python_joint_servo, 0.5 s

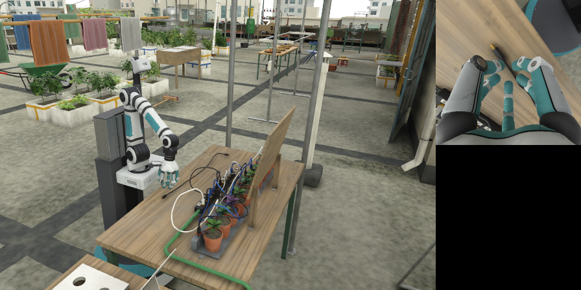R joints 19 -13 134 -11 58 -96, 363 -147 60, -2 -16 -99, 14 98 -16, 31, tips 0 -23 147, 22 -7 147, 14 19 146, -13 19 147, -22 -7 147. Torso joints 480. Base. Camera 1231 -1438 983, -37 84 -40, 91 42 3
arm.servo_j([0.336, -0.231, 2.334, -0.188, 1.008, -1.671])
arm.gripper.move(0.031)
arm.move_thumb(0.000, -0.023, 0.147)
arm.move_index(0.022, -0.007, 0.147)
arm.move_middle(0.014, 0.019, 0.146)
arm.move_ring(-0.013, 0.019, 0.147)
arm.move_little(-0.022, -0.007, 0.147)
torso.move(0.480)
base.move(0.000, 0.000, 0.000)

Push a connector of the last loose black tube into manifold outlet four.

arm.servo_j([0.380, -0.197, 2.337, -0.193, 0.965, -1.720])
arm.move_middle(0.013, 0.019, 0.147)
